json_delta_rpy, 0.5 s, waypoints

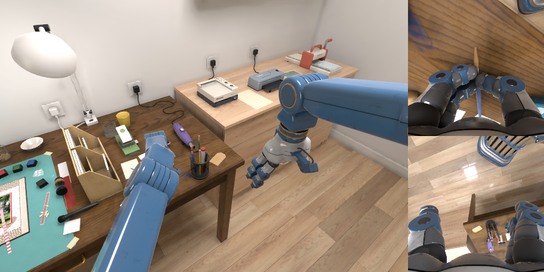R 478 -100 326, 0 0 -100, -41 91 0, 115, tips 0 -72 116, 15 70 117, -15 70 117. L 646 292 17, 6 -2 -100, -97 25 -7, 0, tips 0 11 108, 15 -8 111, -15 -9 112. Camera 65 16 747, 77 15 -62, 19 -98 0

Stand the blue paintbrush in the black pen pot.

{"right": {"position": {"x": 0.0, "y": 0.2, "z": 0.3}}, "left": {"position": {"x": 0.2, "y": 0.7, "z": 31.3}, "rotation": {"roll": -0.1, "pitch": -0.2, "yaw": 0.6}, "thumb": {"thumb_x": 0.0, "thumb_y": -2.4, "thumb_z": -1.6}, "index": {"index_x": 0.0, "index_y": 1.2, "index_z": -0.7}, "middle": {"middle_x": 0.0, "middle_y": 3.0, "middle_z": -1.0}}}
